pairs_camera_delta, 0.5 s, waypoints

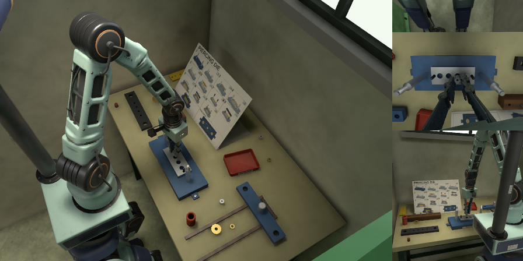R -84 77 1188, -2 60 80, -69 -59 42, 16. Base. Camera 1099, 2 -60 -80

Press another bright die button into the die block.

position x=+1 y=+2 z=+4 rotation rx=+0.1 ry=+0.0 rz=+0.0 grip=-16
